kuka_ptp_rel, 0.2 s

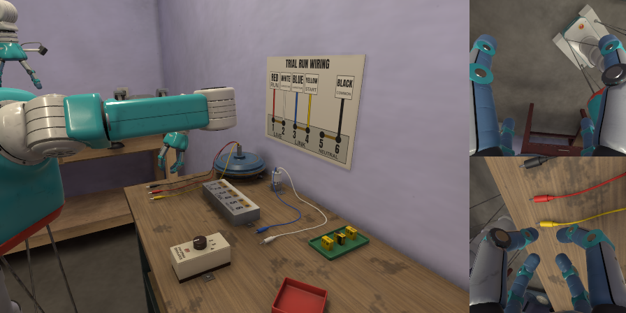R joints 65 78 -65 99 -66 81 -32, 420 -330 103, -19 33 -92, -45 -86 -22, 32, tips 0 -23 123, 22 0 123, 0 22 123, -22 0 123. L joints 108 50 -59 95 -64 111 -14, 397 137 371, 0 0 -100, 0 -100 0, 126, tips 0 73 123, 73 0 123, 0 -73 123, -73 0 123. Torso joints 420. Base. Camera -414 -681 443, 93 14 -33, 14 -99 -1

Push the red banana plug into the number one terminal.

R: PTP_REL {A1 -1.82, A2 -0.61, A3 0.37, A4 0.07, A5 -0.38, A6 -1.10, A7 -6.47}
